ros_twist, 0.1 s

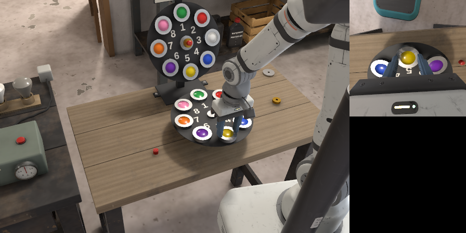R 345 137 98, 0 0 -100, -23 97 0, 45. Camera -356 446 847, 72 -15 -68, -18 -98 2

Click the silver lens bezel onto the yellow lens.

twist: {linear: {x: 0.001, y: 0.000, z: -0.027}, angular: {x: 0.00, y: 0.00, z: 0.00}}
gripper: {position: 0.045}
